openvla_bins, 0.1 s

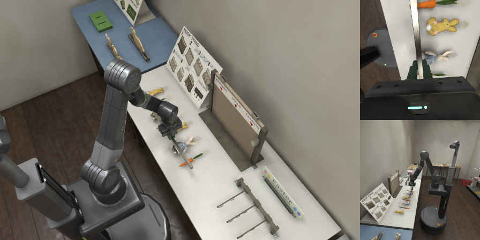R -44 86 1558, 4 56 83, 86 -44 25, 13. Base. Camera 1456, -4 -56 -83

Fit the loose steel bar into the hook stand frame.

144 120 119 128 128 128 0 128 128 128
